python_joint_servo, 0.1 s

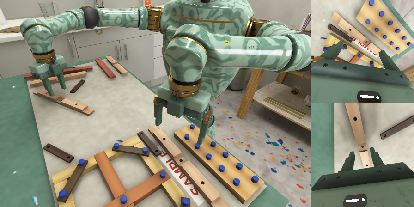R joints 108 47 -96 69 -121 110 71, 608 -373 73, 0 0 -100, -100 -10 0, 46. L joints 112 24 -92 74 137 -115 88, 596 143 123, 0 0 -100, 0 100 0, 110. Torso joints 239. Base. Camera 912 264 454, -68 -42 -60, -53 85 1
right.servo_j([1.891, 0.827, -1.670, 1.207, -2.117, 1.914, 1.234])
right.gripper.move(0.046)
left.servo_j([1.960, 0.426, -1.612, 1.296, 2.383, -2.015, 1.542])
left.gripper.move(0.110)
torso.move(0.239)
base.move(0.000, 0.000, 0.000)

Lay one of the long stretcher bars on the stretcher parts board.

right.servo_j([1.851, 0.834, -1.660, 1.216, -2.116, 1.874, 1.264])
left.servo_j([1.960, 0.426, -1.613, 1.296, 2.383, -2.015, 1.543])
